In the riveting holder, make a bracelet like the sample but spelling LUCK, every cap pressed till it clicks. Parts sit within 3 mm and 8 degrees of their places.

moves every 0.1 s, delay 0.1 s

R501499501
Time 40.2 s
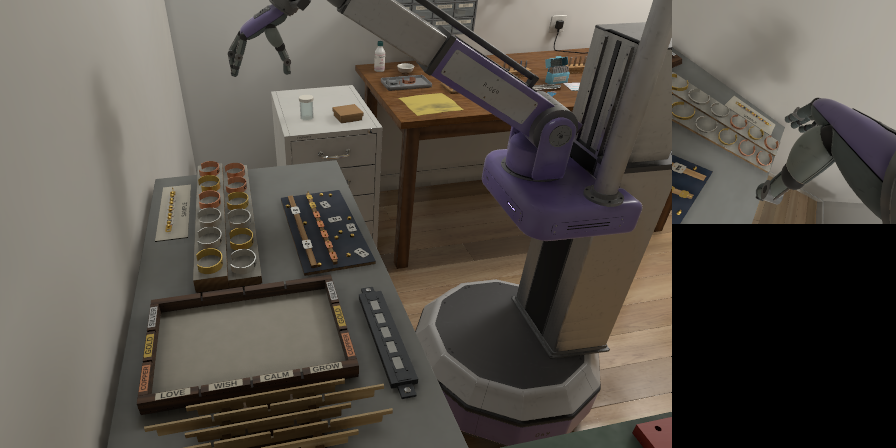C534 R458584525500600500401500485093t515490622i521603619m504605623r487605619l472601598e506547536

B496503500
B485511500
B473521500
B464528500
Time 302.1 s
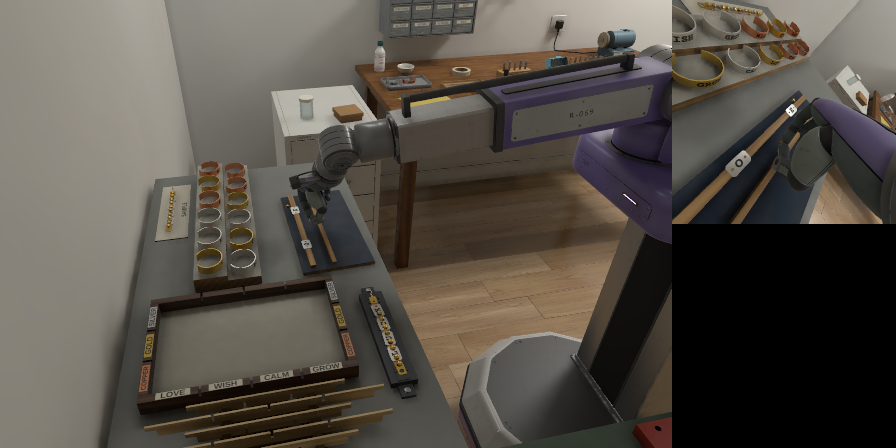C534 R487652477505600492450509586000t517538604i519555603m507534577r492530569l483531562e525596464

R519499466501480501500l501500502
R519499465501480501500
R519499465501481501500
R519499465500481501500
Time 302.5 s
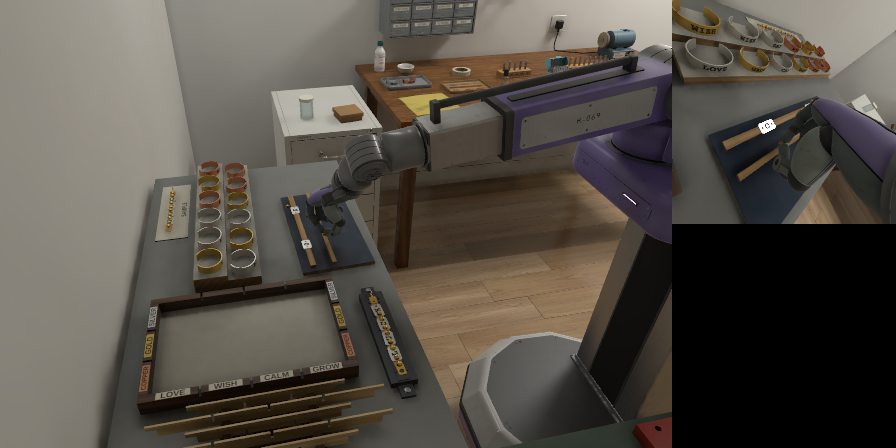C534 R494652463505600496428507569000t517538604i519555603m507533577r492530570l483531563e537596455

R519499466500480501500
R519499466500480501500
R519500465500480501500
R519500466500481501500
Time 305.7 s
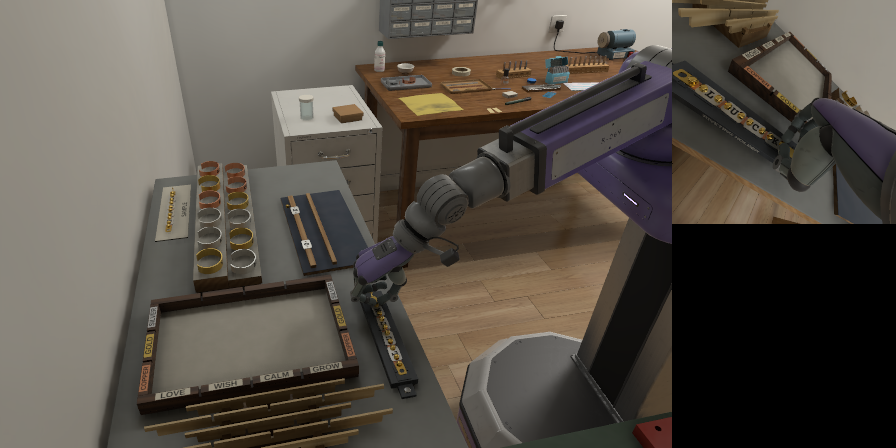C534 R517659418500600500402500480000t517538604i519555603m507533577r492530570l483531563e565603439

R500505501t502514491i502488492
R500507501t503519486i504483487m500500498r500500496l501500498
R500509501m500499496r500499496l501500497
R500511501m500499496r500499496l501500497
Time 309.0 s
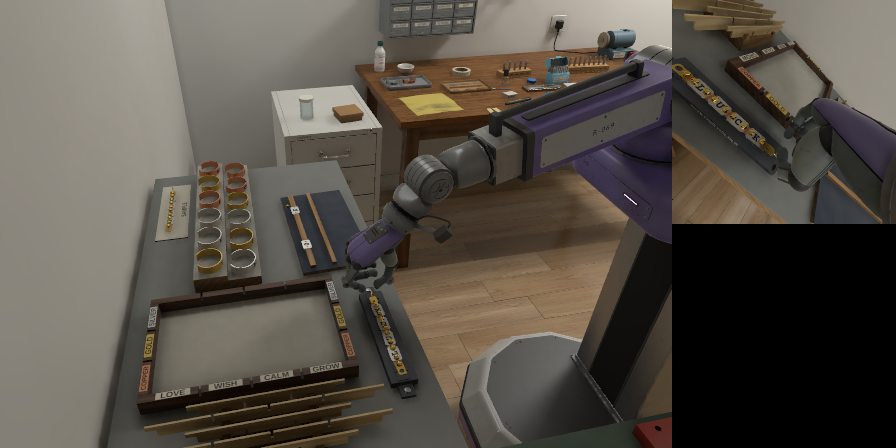C534 R513653425502600501407502464002t517533604i518564605m506536587r491532578l482532570e561598445

R470496554501478498500
R471498553501479498500
R471499552502479498500
R471500553502478498500
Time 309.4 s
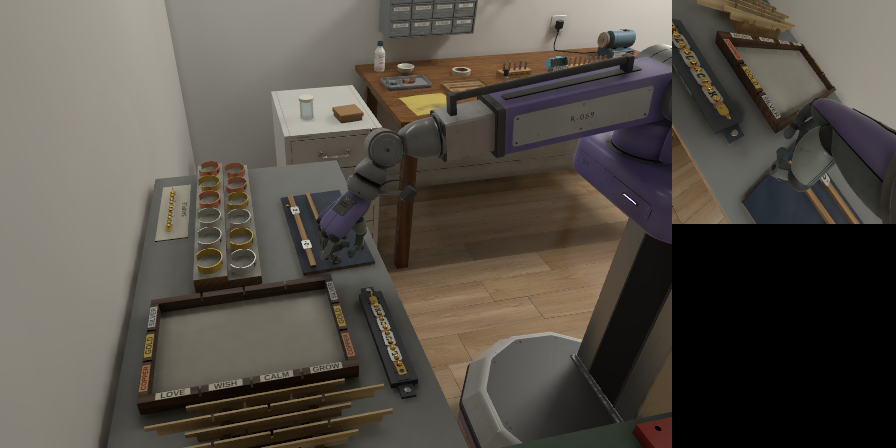C534 R502652446504600503421505439002t517533604i518564605m506536587r491532578l482532570e546596465

R471500553502478498500
R471499553502479499500
R471499553503479499500
R472499552503479499500
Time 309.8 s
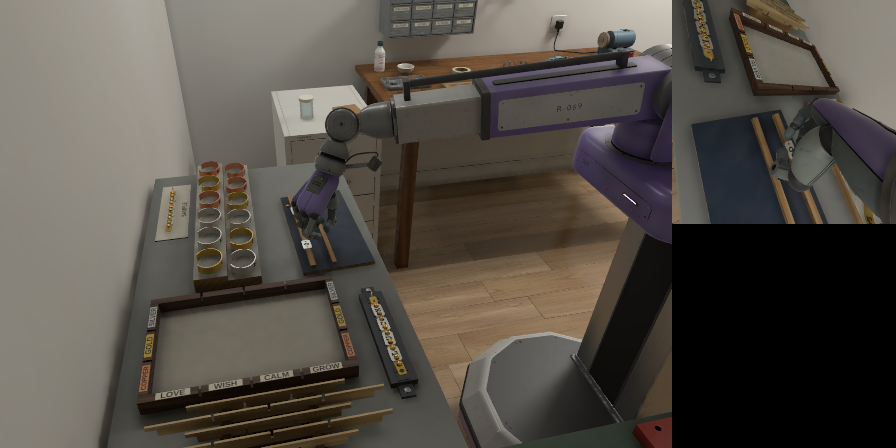C534 R490652466505600506442508419002t517533604i518564605m506536587r491532578l482532570e528596485

R472500552503479499500
R472500552503479499500
R471500552503479499500
R473502550503479499500
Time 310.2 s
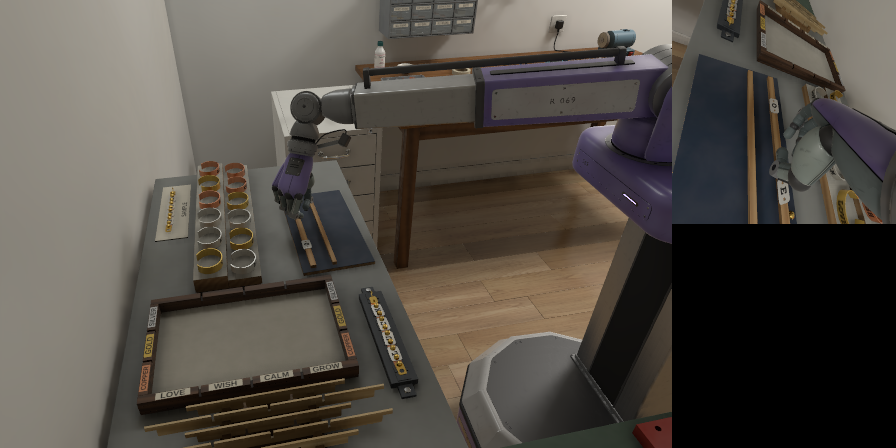C534 R479652487504599511468512406002t517533604i518564605m506536587r491532578l482532570e510596503

R475506547503479500500
R480509539503479500500
R486511527503479500500
R492510516503483500500
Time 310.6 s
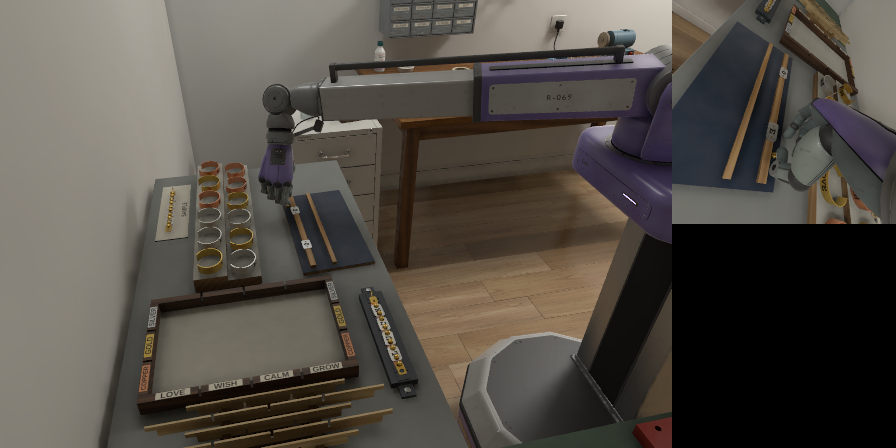C534 R470655504500599515496515401002t517533604i518564605m506536587r491532578l482532570e493598518

R497508507
R500504502
hold
hold
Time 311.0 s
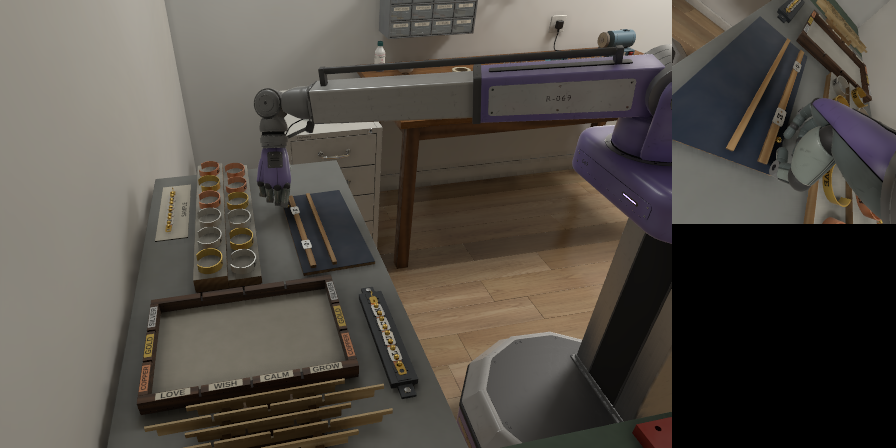C534 R468658507498598517507517402002t517533604i518564605m506536587r491532578l482532570e487600520

hold
hold
hold
R501499499
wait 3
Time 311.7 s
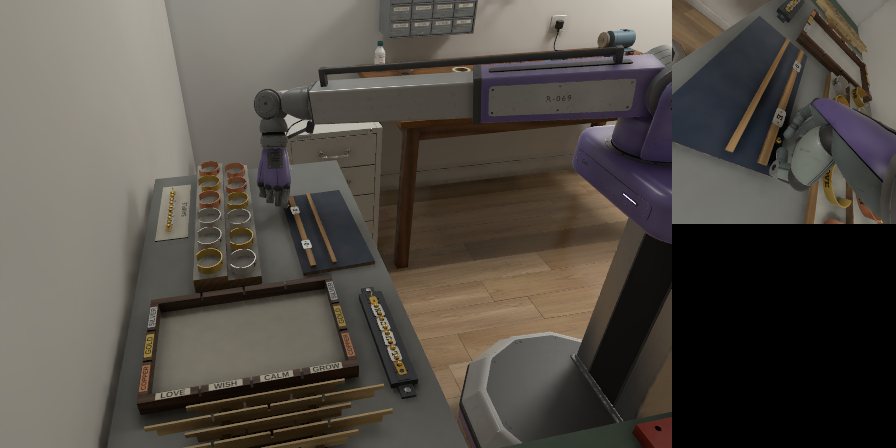C534 R468658507499598517507517402002t517533604i518564605m506536587r491532578l482532570e487601520

R504502498
R505505495
R505506496
R502505498
hold
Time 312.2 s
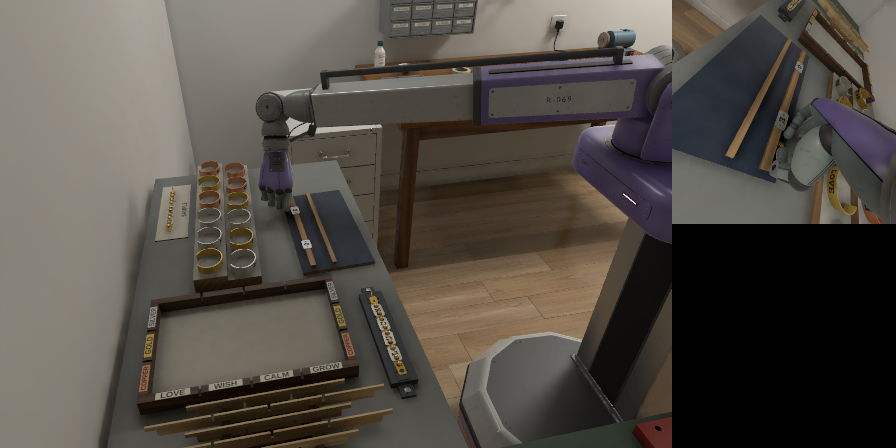C534 R469660505499598517507517402002t517533604i518564605m506536587r491532578l482532570e489602518

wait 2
Rt501503500i501497500
Rt501505500i501496500
Ri501496500
Ri500495499
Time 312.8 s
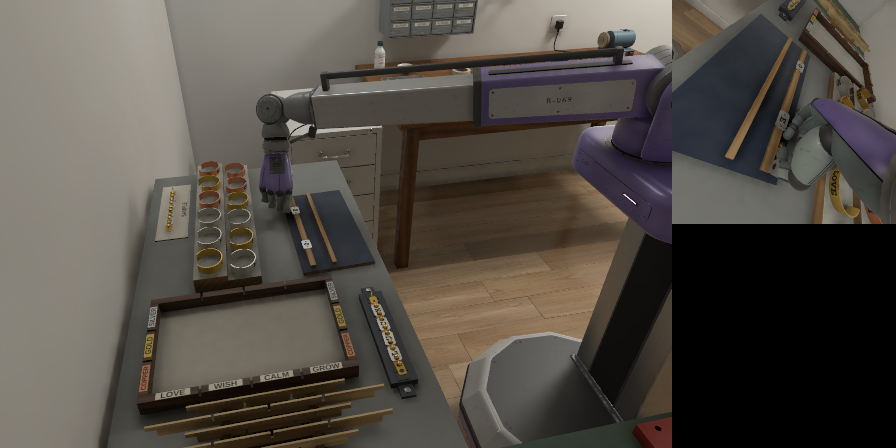C534 R469661505499598517507517402000t517535604i519560604m506536587r491532578l482532570e488603518

Rt500502500i500495499
Rt500502500i500495499
Rt500501500i500499500
Rt501501498i501498499m500500499r500499498l501500500
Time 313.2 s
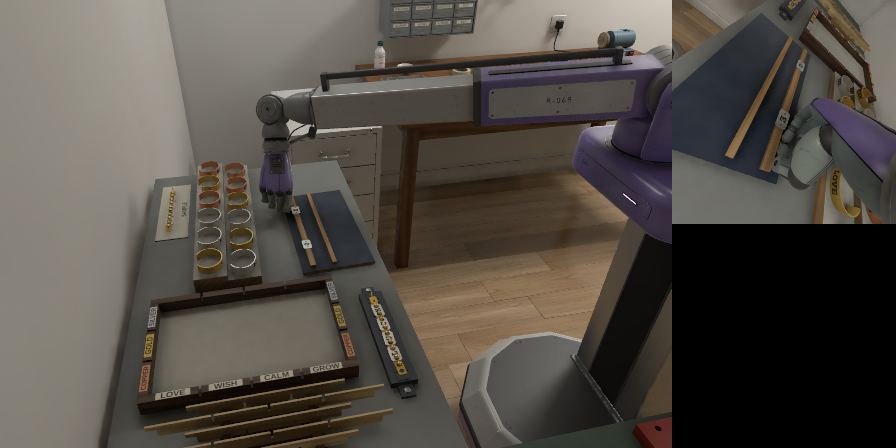C534 R469661505499598517507517402000t517538605i519555603m506536587r491532578l482532570e489603518

Rt501502497i501497498m500498496r500499496l501499496
hold
Rt500504498i500496498m500498496r500499496l501499496
R501498501m500498496r500499496l501499496
